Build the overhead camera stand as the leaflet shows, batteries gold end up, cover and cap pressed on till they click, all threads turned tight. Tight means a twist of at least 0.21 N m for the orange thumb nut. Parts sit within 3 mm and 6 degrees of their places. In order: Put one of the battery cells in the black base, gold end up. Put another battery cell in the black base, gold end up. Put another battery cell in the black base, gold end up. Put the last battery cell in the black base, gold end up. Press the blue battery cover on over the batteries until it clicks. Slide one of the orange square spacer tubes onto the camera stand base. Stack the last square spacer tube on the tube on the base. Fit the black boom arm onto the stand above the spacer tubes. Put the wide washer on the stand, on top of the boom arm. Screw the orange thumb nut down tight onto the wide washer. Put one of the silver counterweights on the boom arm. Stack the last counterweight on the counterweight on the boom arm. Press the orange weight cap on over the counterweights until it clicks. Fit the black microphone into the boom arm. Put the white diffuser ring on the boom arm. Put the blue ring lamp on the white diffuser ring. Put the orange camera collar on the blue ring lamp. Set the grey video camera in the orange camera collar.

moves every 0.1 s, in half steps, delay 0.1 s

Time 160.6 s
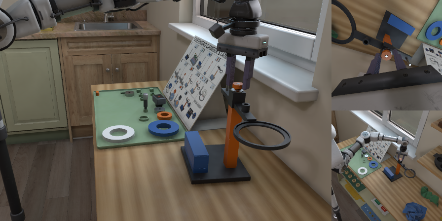C523 R545564435500600500417500555036e469509486

R500500500500390500500
R500500500499390498500
R500500500500394500500
R500500500500402500500
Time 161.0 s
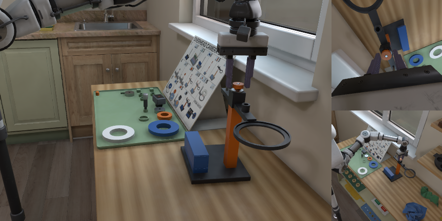C523 R544563435500600500401500483036e469506485

R500500500500424500500
R500500500500456500500
R500500500500478500500
R500502500500484500500
